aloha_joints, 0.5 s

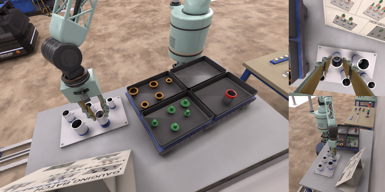R joints 149 60 75 0 45 -59, -779 -495 115, 0 0 -100, -100 0 0, 50. Torso joints 223. Base. Camera -647 -920 666, 16 62 -77, 94 -32 -7
[2.593, 1.051, 1.309, 0.001, 0.785, -1.027, 0.28, 0.223, 0.000, 0.000, 0.000]

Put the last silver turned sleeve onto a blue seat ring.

[2.593, 1.071, 1.313, 0.001, 0.757, -1.027, 0.23, 0.223, 0.000, 0.000, 0.000]
